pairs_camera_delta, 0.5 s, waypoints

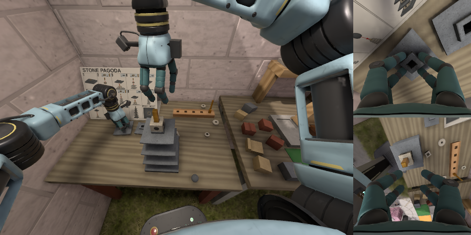R -39 -68 318, 3 71 70, 30 -68 67, 35, tips 18 -26 131, 19 26 131, -19 25 131, -19 -26 131. L -303 44 661, 0 68 73, 77 47 -44, 23, tips 19 19 131, 19 -20 131, -19 -19 131, -19 19 131. Base. Camera 1252, 0 -68 -73

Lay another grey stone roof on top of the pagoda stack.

R: position x=+7 y=-13 z=+16 rotation rx=-6.1 ry=+18.3 rz=+14.7 grip=-1 thumb thumb_x=+0 thumb_y=+0 thumb_z=+0 index index_x=+0 index_y=+0 index_z=+0 middle middle_x=+0 middle_y=+0 middle_z=+0 ring ring_x=+0 ring_y=+0 ring_z=+0 | L: position x=+0 y=+0 z=+0 rotation rx=+0.0 ry=-0.3 rz=-0.1 grip=-22 thumb thumb_x=+0 thumb_y=-16 thumb_z=-7 index index_x=+0 index_y=+23 index_z=-9 middle middle_x=+0 middle_y=+23 middle_z=-9 ring ring_x=+0 ring_y=-23 ring_z=-10 | base forward=+0 left=+0 turn_left=+0.0
